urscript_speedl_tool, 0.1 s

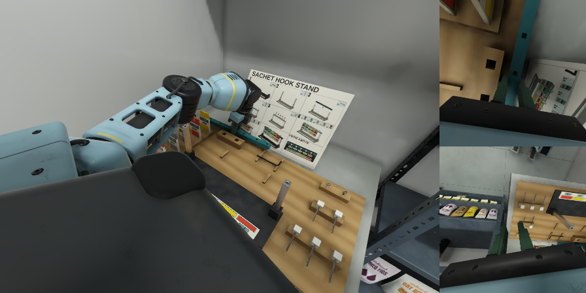R 310 246 68, 6 98 16, -94 0 34, 22. L 74 482 659, -18 97 16, 64 -1 77, 21. Base. Head 51 41. Camera 1390, 0 66 75, 100 0 0

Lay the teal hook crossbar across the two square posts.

speedl(in_tool([0.000, 0.000, 0.000, 0.00, 0.00, 0.00]), a=5) # right
rq_move(203) # right
speedl(in_tool([0.028, -0.006, -0.141, 0.00, 0.00, 0.00]), a=5) # left
rq_move(255) # left
set_base([0.000, 0.000, 0.00])
set_head([0.00, 0.00])
